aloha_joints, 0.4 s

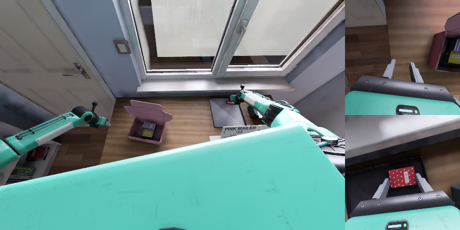R joints 38 43 -62 29 86 -28 -9, 627 -649 29, 41 -11 -90, -25 -97 0, 74. L joints 48 56 -82 92 61 -54 17, 557 352 147, 18 -9 -98, -42 -91 0, 40. Torso joints 875. Base. Head -12 60. Camera 119 -12 889, 49 -10 -87, -21 -98 0
[0.844, 0.976, -1.428, 1.609, 1.059, -0.934, 0.304, 0.37, 0.667, 0.744, -1.084, 0.510, 1.501, -0.494, -0.161, 0.67, 0.875, 0.000, 0.000, 0.000, -0.210, 1.049]

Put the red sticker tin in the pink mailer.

[0.845, 0.978, -1.428, 1.612, 1.058, -0.936, 0.306, 0.37, 0.668, 0.832, -1.131, 0.669, 1.415, -0.519, 0.005, 0.63, 0.875, 0.000, 0.000, 0.000, -0.210, 1.049]
